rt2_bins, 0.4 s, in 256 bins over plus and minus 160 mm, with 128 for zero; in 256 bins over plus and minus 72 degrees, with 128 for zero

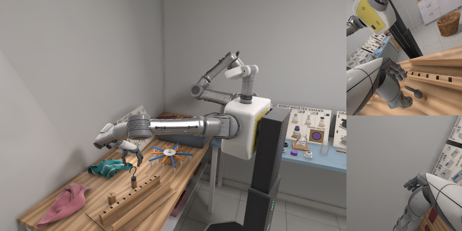R 440 -541 654, 95 -30 8, -24 -88 -42, 104, tips 9 -10 133, 25 112 135, 7 113 135, -11 113 131. L 521 430 175, 0 0 -100, 71 70 0, 55, tips 13 -15 134, 25 -86 136, 6 -86 136, -11 -87 132. Base. Camera -325 1138 893, 57 -74 -36, -79 -61 0

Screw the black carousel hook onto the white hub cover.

0 128 128 128 128 128 128 0 128 128 128 128 128 128 128 128 128 128 128 128 127 127 86 128 129 128 134 128 125 128 128 131 128 128 131 128 128 131 128 128 128 128
